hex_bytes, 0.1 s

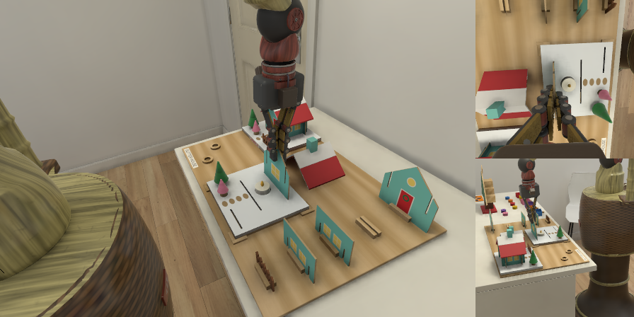R 51 356 528, -5 100 -3, -92 -6 -38, 2. Camera 475, -6 57 82, 99 11 0

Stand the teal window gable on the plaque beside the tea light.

800802819800800800FFF
